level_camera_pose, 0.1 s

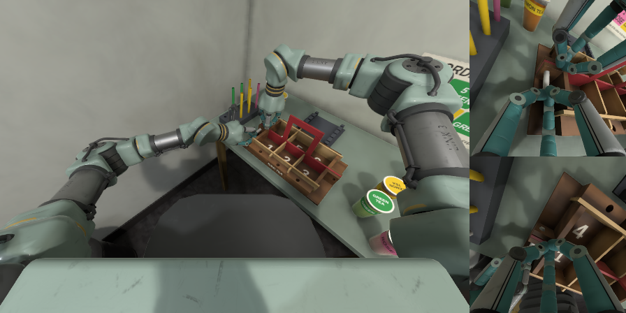R 132 442 481, 1 100 2, 69 1 -72, 0, tips 0 -4 146, 8 3 146, -2 5 146. L 79 469 458, 78 47 42, 59 -77 -23, 0, tips 0 3 146, -1 -8 144, -10 -3 148. Base. Head 0 54. Camera 510, 0 81 59, 100 0 0
R533610370501600502569501428000t500500500i500500500m500500500 L520617365578547542559423477000t500500500i500500500m500500500 B500500500 E500500

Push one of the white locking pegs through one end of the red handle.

R532614369500600500570500428048t500529478i462480465m534477464 L522618367578547542559423477003t500490495i493512495m516507490
